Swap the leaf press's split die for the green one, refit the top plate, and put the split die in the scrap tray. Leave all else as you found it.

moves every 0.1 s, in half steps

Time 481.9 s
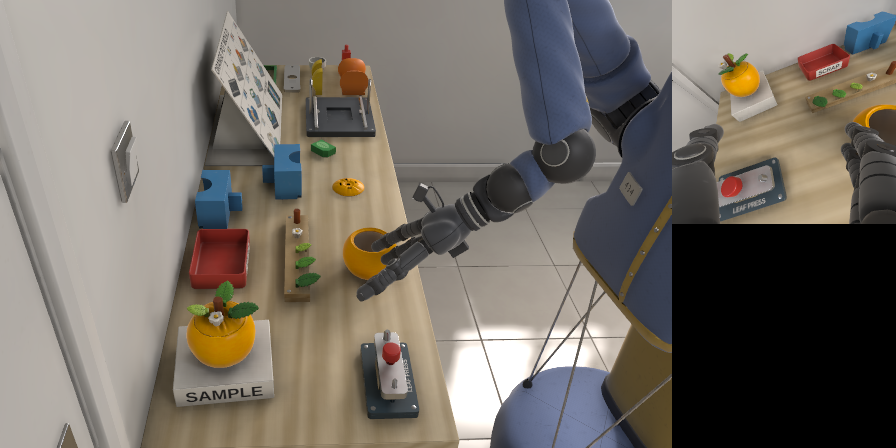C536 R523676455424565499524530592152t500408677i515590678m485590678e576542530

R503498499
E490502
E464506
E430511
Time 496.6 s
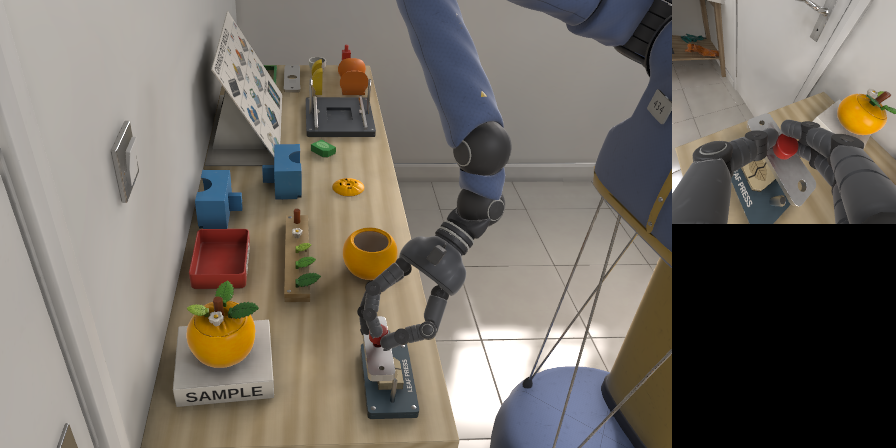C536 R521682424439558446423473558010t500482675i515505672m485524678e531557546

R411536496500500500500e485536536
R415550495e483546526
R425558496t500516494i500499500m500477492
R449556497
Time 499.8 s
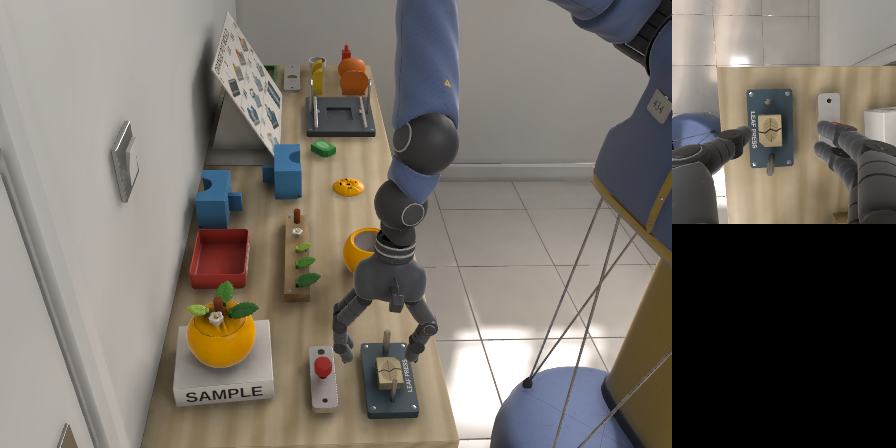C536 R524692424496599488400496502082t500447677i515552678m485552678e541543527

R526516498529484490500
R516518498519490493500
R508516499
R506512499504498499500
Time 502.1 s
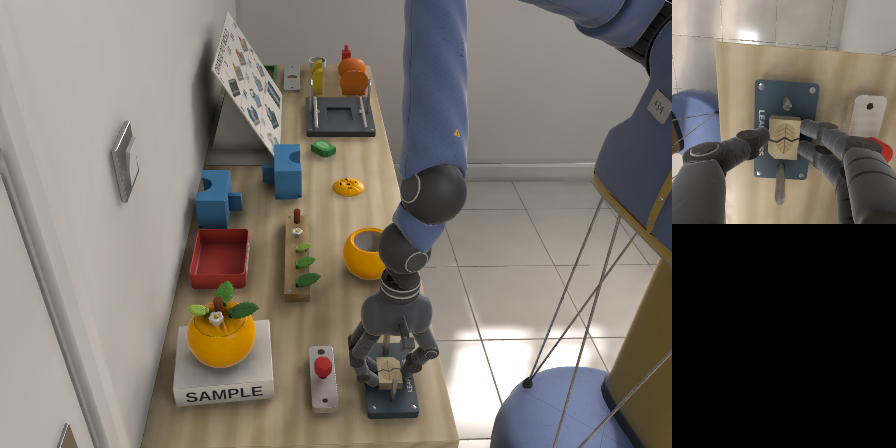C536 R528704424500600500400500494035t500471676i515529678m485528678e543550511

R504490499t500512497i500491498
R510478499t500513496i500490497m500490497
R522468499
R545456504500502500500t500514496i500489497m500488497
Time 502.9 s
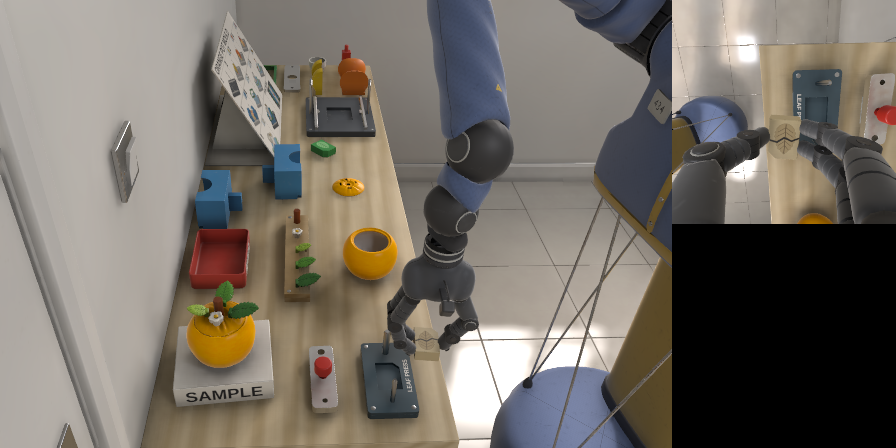C536 R545691431499600499400499508034t500471676i515528677m485528678e545539519

R513504579502550498500t500518494i500486496m500486496
R486524589502556498500
R470534589500556498500t500519494i500485496m500485496e466534579
R463540582500552500500
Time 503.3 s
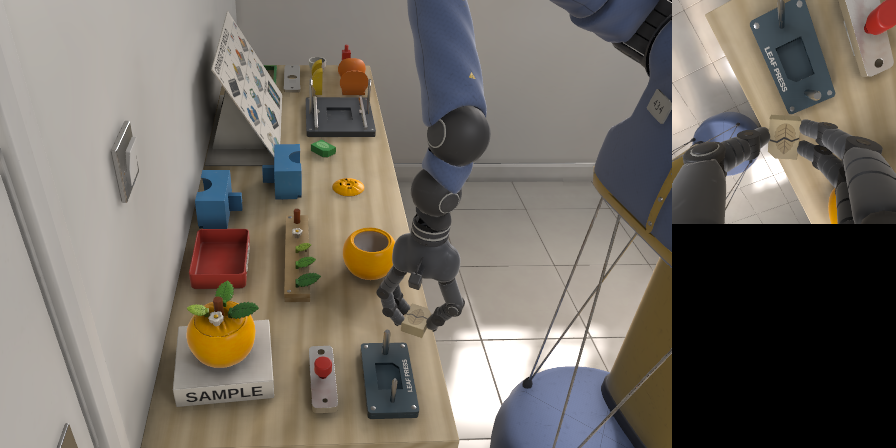C536 R540697450500600499411500546034t500471676i515528678m485528678e539543535

R467544569500546500500t500521493i500484495m500484495
R478544545502530500500
R489538520502514500500
R498528502t500519493
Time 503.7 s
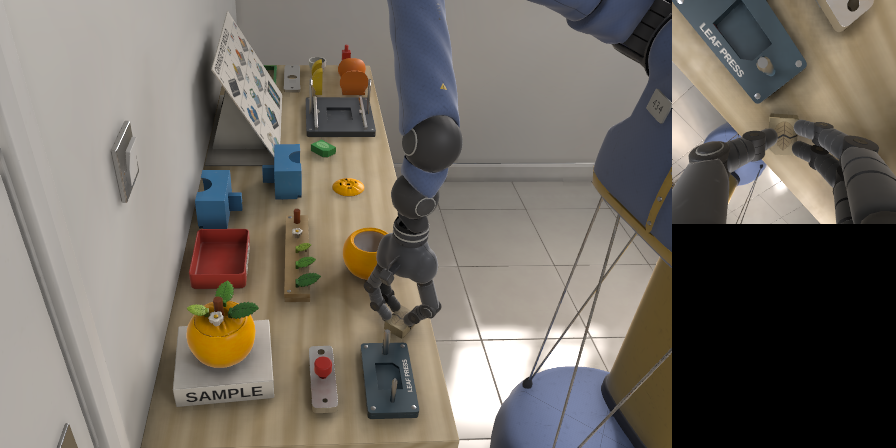C536 R535705458500600500421500562019t500480674i515521675m485521676e534550544

R502520500t500511496i500491498
Rt500508498i500494500m500494499
R502522502500500500500t500506499i500496500m500495500
Rt500504499i500497500m500497500
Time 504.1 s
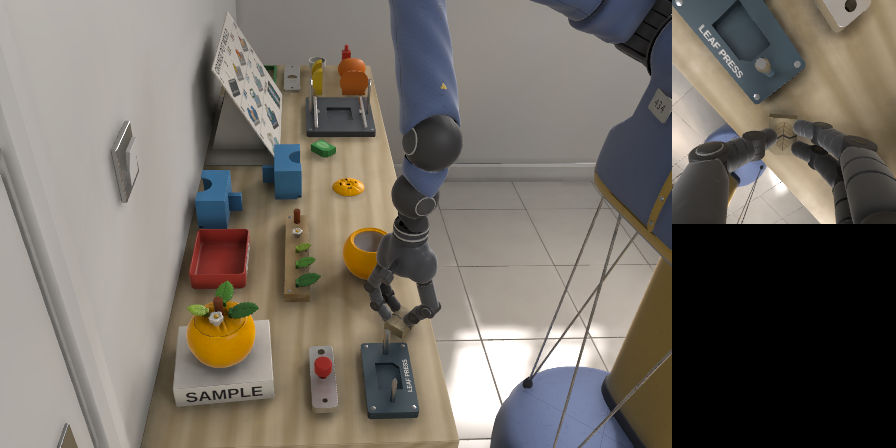C536 R535705458500600499422500562019t500480674i515521675m485521676e534551544

Rt500503500i500499501m500498501
R504520499t500502500i500500501m500499501
R504508499t500493502i500508502m500507502
R502494498t500477503i500522503m500522503
R502480498t500469503i500532502m500531502
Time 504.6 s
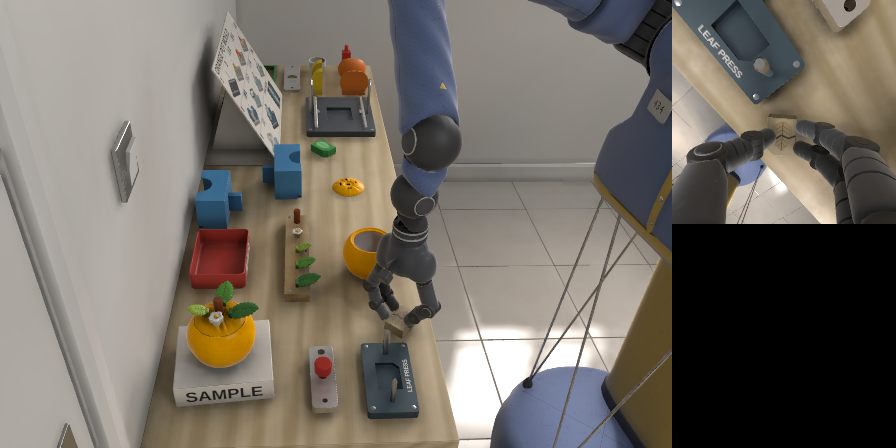C536 R535704458500600500422500562032t500474675i515529677m485528677e534550545

R504462497500500500500t500468502i500526501m500527501
R505436503500502500500
R500418516500504500500t500493500e522446531
R492418544500512500500
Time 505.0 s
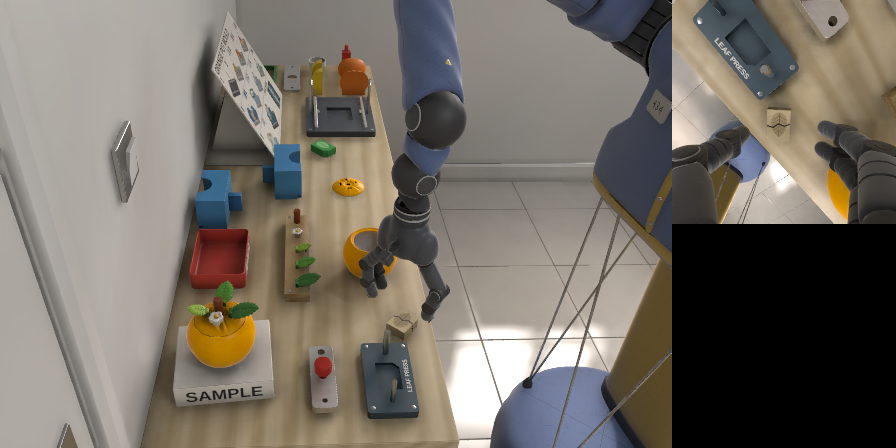C536 R535693459500600499423501563088t500443677i515554678m485554679e537542549

R486432573502522500500t500501500
R479454596502530500500
R476472606500532500500
R477484610500534500500e511498610
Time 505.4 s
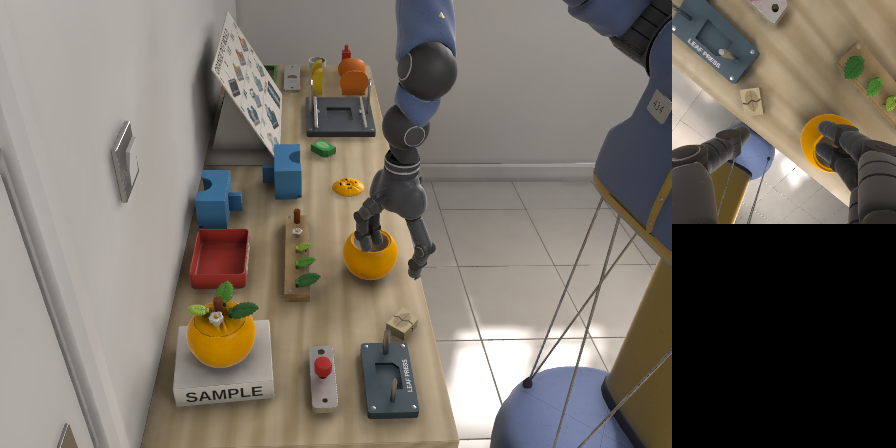C536 R530682478500600499436501577088t500444677i515554678m485554678e540536570

R477490610502534500500e514500603
R478494608502534500500e516506601
R477500610502534500500e518512603
R477500610502534500500e522514602
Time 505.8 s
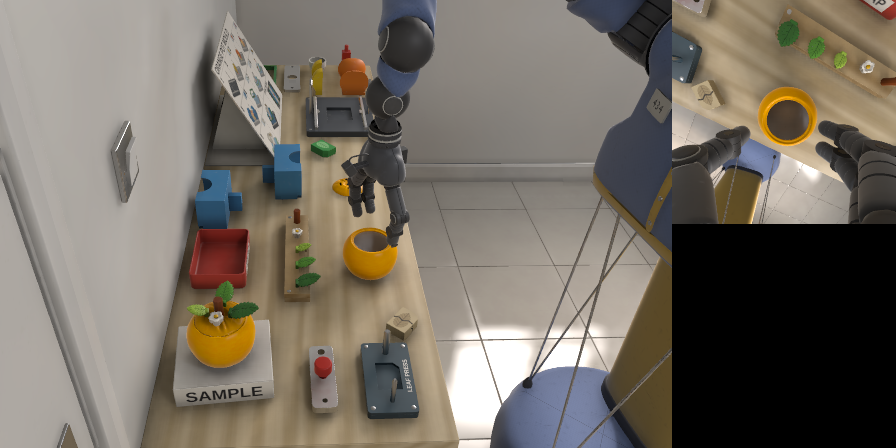C536 R525682502500600499457501590088t500444677i515554678m485554678e543537593

R475502610502534500500e526518599
R474504608502534500500e527520597
R477506610502532500500e529522595
R477506610502532502500e533522592
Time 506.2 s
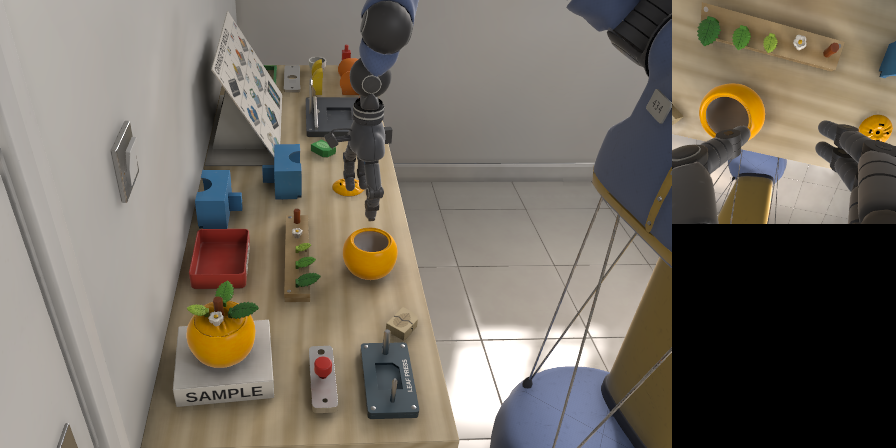C536 R519683525501600499480501598088t500444677i515554678m485554678e549540614

R477508610502534502500e537522592
R476508606502534500500e536530588
R476508604502532500500e534560598
R476510604502532502500e533594613
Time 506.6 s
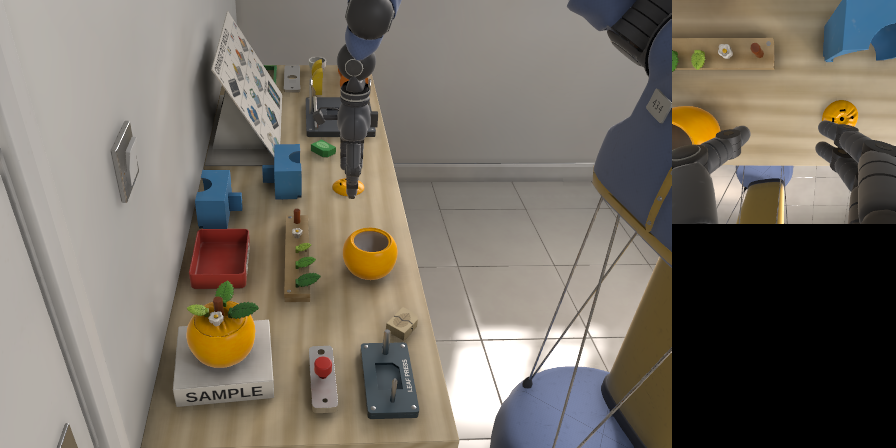C536 R513685548501600499505501600088t500444677i515554678m485555678e557547634

R476512608502532502500e538610614
R475512610502534500500e543586595
R476512608502534500500e546554574
R476510606502534502500e546534560
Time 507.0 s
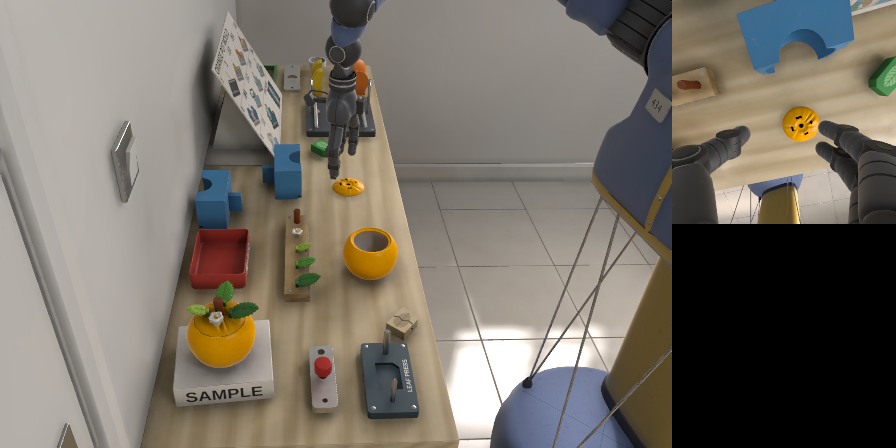C536 R507688572501600499529501596088t500444677i515554678m485555678e566565655

R476512608502532502500e546530554
R474514608502532502500e543532549
R475514610502534500500e543532547
R474516608502534500500e538530539
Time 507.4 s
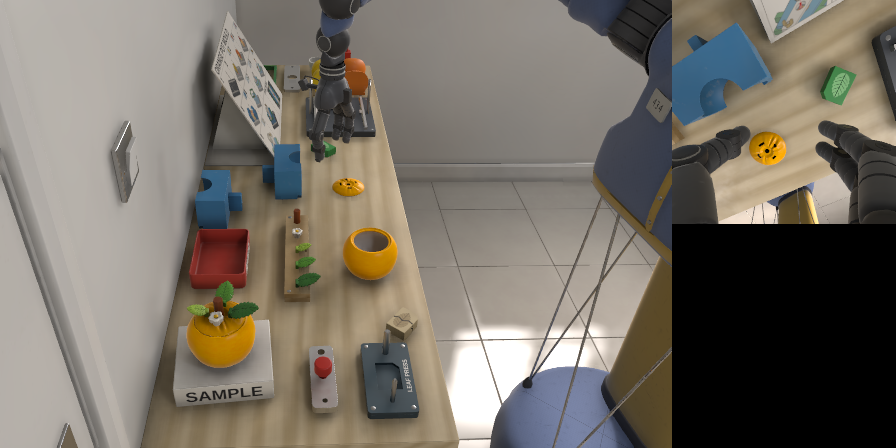C536 R501692595501600499551500586088t500444677i515554678m485555678e576571666

R474516606502532502500e535528536
R478518594502530502500e528528528
R484518577502524502500e519524520
R490518548502514502500e510520511
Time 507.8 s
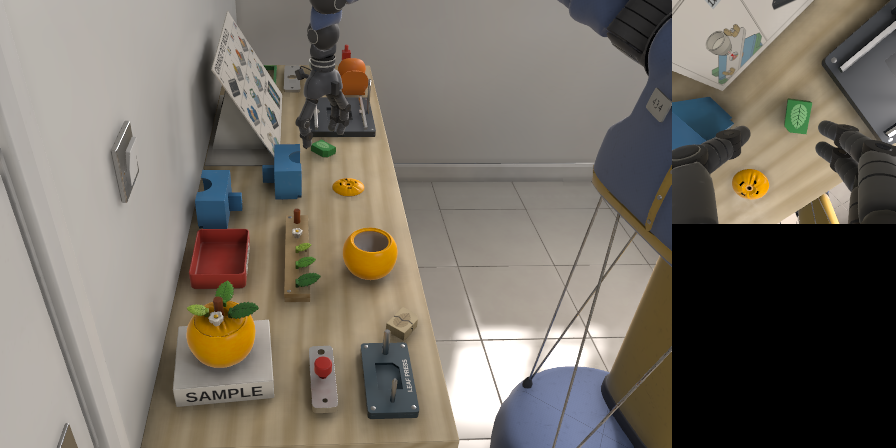C536 R496696616501600499568500573088t500444677i515554678m485555678e582576673

R495516521502508502500e501524506
R499514506e496524503
R502510500e496522503
hold
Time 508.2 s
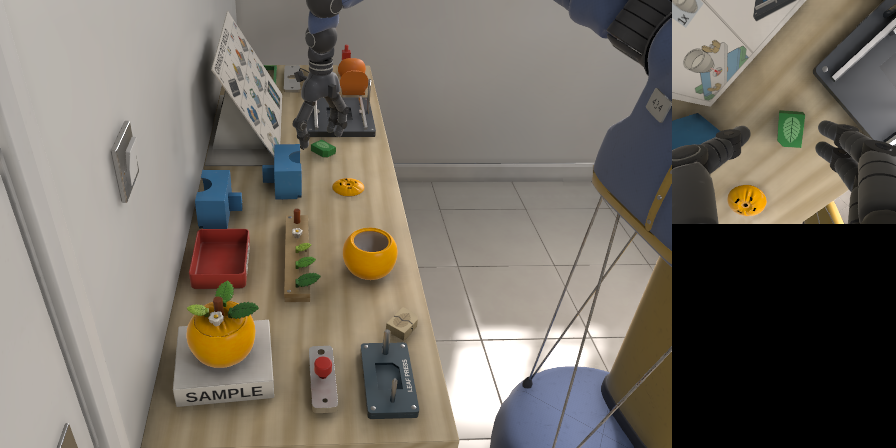C536 R495700619500600500571500571088t500444677i515554678m485555678e582580674

hold
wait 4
R502496498
hold
hold
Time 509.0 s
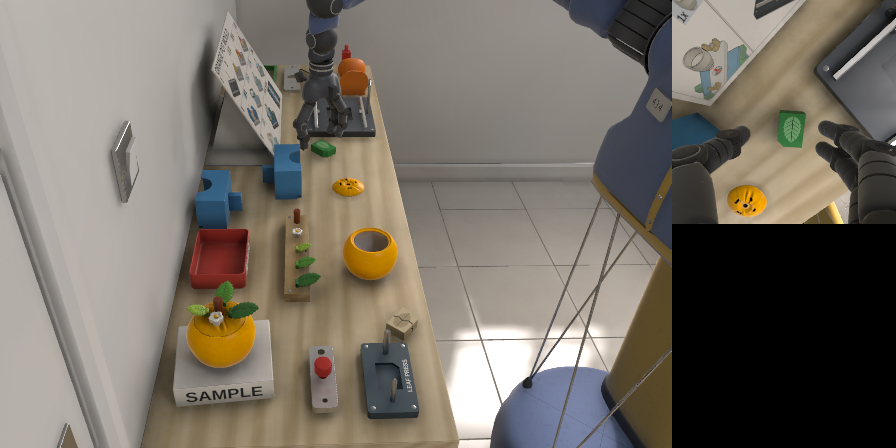C536 R495700619500600500571500571088t500444677i515554678m485555678e582580674

R506512503t500507500i500493500m500493500
R511526509498500500500t500511500i500488500m500489500
R512534511t500511500i500488500m500488500
R509530507t500512500i500488500m500488500
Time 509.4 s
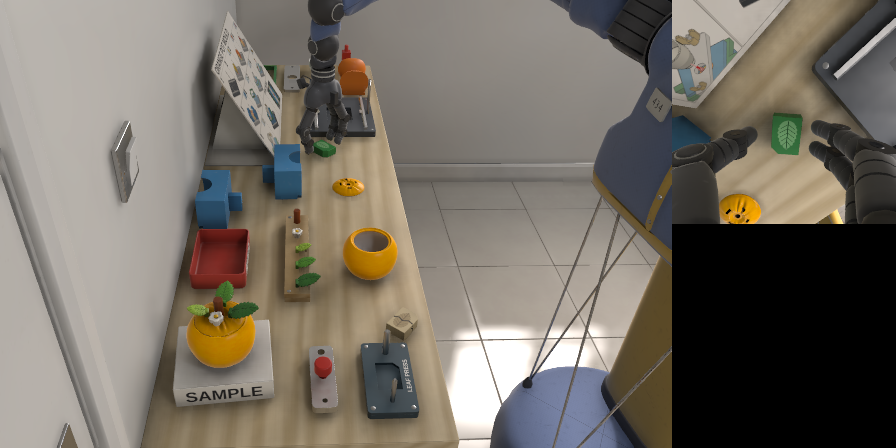C536 R497706621500600499571500571066t500455677i515543678m485544679e583583675

R504518501t500512500i500488500m500488500
R502508498t500512500i500488500m500487500
R502502498t500513500i500487500m500487500
Rt500505499i500497499m500497499
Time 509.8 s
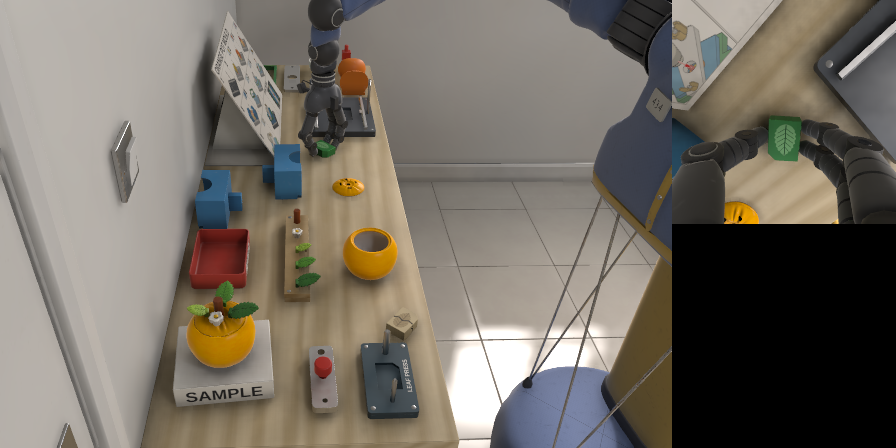C536 R497708621500600499571500571037t500469677i515529679m485529679e583584675

Rt500512496i500491497m500491497
Rt500519493i500486495m500486495
Rt500523492i500482495m500482495
Rt500522492i500481495m500482495
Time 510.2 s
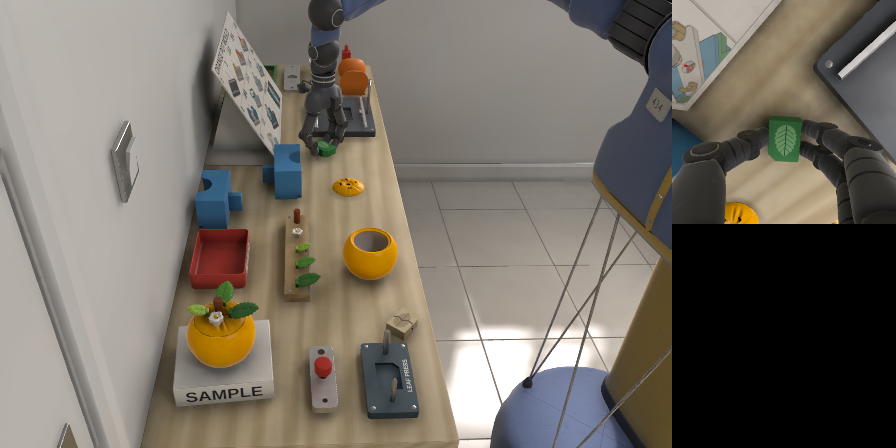C536 R497708621500600499571500571034t500472676i515528677m485529678e583584675

Rt500522492m500481495
hold
R504494497
R504490497
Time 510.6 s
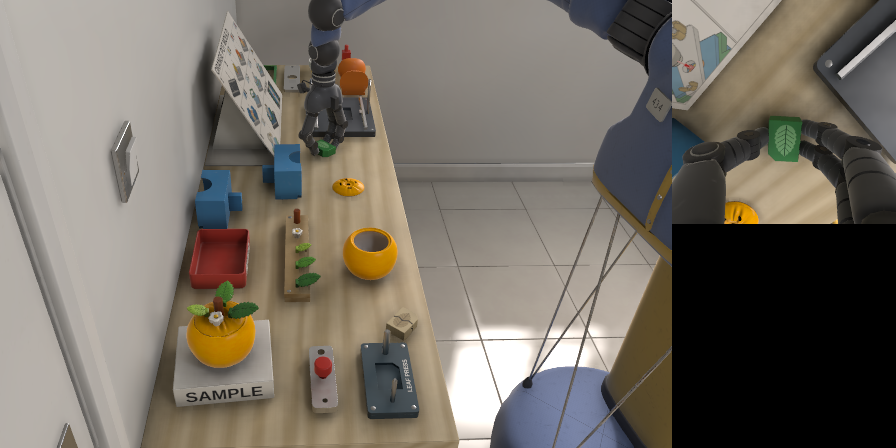C536 R497708621500600499571500571034t500472676i515528678m485528678e583584675

R502482498t500521492i500482494m500483494
R501472494
R502462482500494500500
R500456452502484500500t500521493i500483495m500483495e477474479
